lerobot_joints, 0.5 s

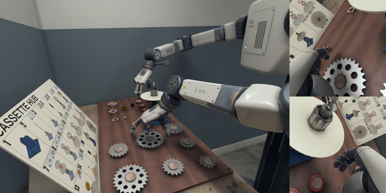R joints 77 35 -90 88 79 -50 -7, 600 -85 935, 3 -12 -99, 50 86 -9, 54, tips 15 12 124, 24 81 125, 7 82 125, -10 40 66, -21 39 59. L joints 49 48 -73 109 30 -64 61, 536 180 862, -3 0 -100, -99 10 3, 96, tips 15 13 123, 25 -135 107, 4 -130 119, -10 -40 66, -22 -39 59. Torso joints 754. Base. Camera 488 693 1210, 13 -93 -34, -99 -13 -5
{"right_j1.pos": 76.8, "right_j2.pos": 34.8, "right_j3.pos": -90.3, "right_j4.pos": 87.9, "right_j5.pos": 78.6, "right_j6.pos": -49.5, "right_j7.pos": -7.3, "right_grip.pos": 56, "right_thumb_x.pos": 15.1, "right_thumb_y.pos": 12.5, "right_thumb_z.pos": 124.4, "right_index_x.pos": 24.2, "right_index_y.pos": 81.5, "right_index_z.pos": 125.5, "right_middle_x.pos": 6.6, "right_middle_y.pos": 81.6, "right_middle_z.pos": 125.3, "right_ring_x.pos": -9.7, "right_ring_y.pos": 40.3, "right_ring_z.pos": 65.7, "right_little_x.pos": -21.3, "right_little_y.pos": 38.9, "right_little_z.pos": 59.4, "left_j1.pos": 48.9, "left_j2.pos": 48.1, "left_j3.pos": -73.0, "left_j4.pos": 108.6, "left_j5.pos": 29.8, "left_j6.pos": -64.3, "left_j7.pos": 60.6, "left_grip.pos": 100, "left_thumb_x.pos": 15.4, "left_thumb_y.pos": 13.1, "left_thumb_z.pos": 122.7, "left_index_x.pos": 24.8, "left_index_y.pos": -134.6, "left_index_z.pos": 106.7, "left_middle_x.pos": 4.3, "left_middle_y.pos": -129.9, "left_middle_z.pos": 119.1, "left_ring_x.pos": -9.8, "left_ring_y.pos": -40.3, "left_ring_z.pos": 65.7, "left_little_x.pos": -21.6, "left_little_y.pos": -39.4, "left_little_z.pos": 59.4, "t1.pos": 754.5, "forward.pos": 0.0, "left.pos": 0.0, "turn_left.pos": 0.0}

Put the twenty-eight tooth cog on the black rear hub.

{"right_j1.pos": 67.6, "right_j2.pos": 35.1, "right_j3.pos": -89.3, "right_j4.pos": 83.0, "right_j5.pos": 78.0, "right_j6.pos": -38.6, "right_j7.pos": -8.3, "right_grip.pos": 56, "right_thumb_x.pos": 15.0, "right_thumb_y.pos": 12.0, "right_thumb_z.pos": 123.7, "right_index_x.pos": 24.2, "right_index_y.pos": 81.6, "right_index_z.pos": 125.6, "right_middle_x.pos": 6.6, "right_middle_y.pos": 81.5, "right_middle_z.pos": 125.0, "right_ring_x.pos": -9.8, "right_ring_y.pos": 40.3, "right_ring_z.pos": 65.5, "right_little_x.pos": -21.0, "right_little_y.pos": 39.0, "right_little_z.pos": 59.0, "left_j1.pos": 48.8, "left_j2.pos": 48.0, "left_j3.pos": -73.0, "left_j4.pos": 108.6, "left_j5.pos": 29.7, "left_j6.pos": -64.3, "left_j7.pos": 60.7, "left_grip.pos": 100, "left_thumb_x.pos": 15.5, "left_thumb_y.pos": 13.0, "left_thumb_z.pos": 122.7, "left_index_x.pos": 24.8, "left_index_y.pos": -136.5, "left_index_z.pos": 105.4, "left_middle_x.pos": 4.2, "left_middle_y.pos": -129.6, "left_middle_z.pos": 119.6, "left_ring_x.pos": -9.9, "left_ring_y.pos": -40.3, "left_ring_z.pos": 65.3, "left_little_x.pos": -21.4, "left_little_y.pos": -39.4, "left_little_z.pos": 58.9, "t1.pos": 754.7, "forward.pos": 0.0, "left.pos": -0.1, "turn_left.pos": 0.0}
